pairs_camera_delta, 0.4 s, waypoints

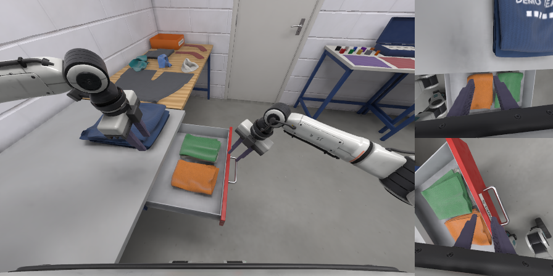R 120 74 607, -33 55 76, 67 71 -21, 34. L -221 10 480, 1 52 86, 2 -86 52, 46. Base. Head 0 48. Camera 1327, 0 -67 -74

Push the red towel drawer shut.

R: position x=+51 y=+30 z=+16 rotation rx=+11.0 ry=-22.2 rz=-5.9 grip=-1 | L: position x=-83 y=+32 z=-71 rotation rx=-3.8 ry=-6.6 rz=-7.5
